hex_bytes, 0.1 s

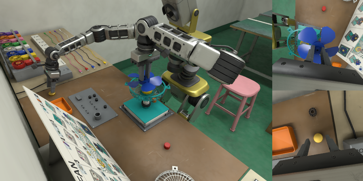R -476 671 869, -23 96 -18, -62 0 78, 54. L 44 437 656, 0 100 -1, -78 0 -62, 21. Base. Camera 718, 1 62 79, 100 -2 0

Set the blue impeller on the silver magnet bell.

80080080080080080083575E71B81C800800800FFF800800800
